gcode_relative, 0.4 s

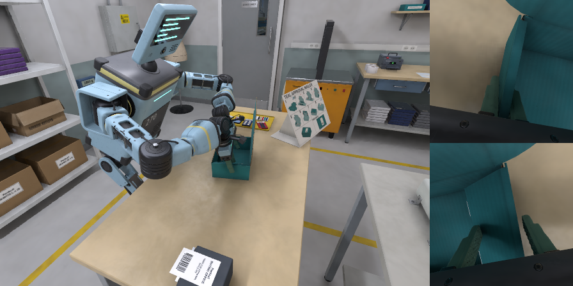R 526 -108 62, 26 9 -96, 14 -99 -5, 61. L 505 123 25, 44 5 -90, 13 -99 1, 9. Base. Camera 690 -885 650, -26 82 -51, 96 29 -2

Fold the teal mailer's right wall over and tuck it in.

T1 G91 G1 X6.3 Y-14.9 Z-25.6 A-0.2 B-10.5 C-0.1 S38.0
T2 G91 G1 X0.0 Y0.0 Z0.0 A0.0 B0.0 C0.0 S0.0
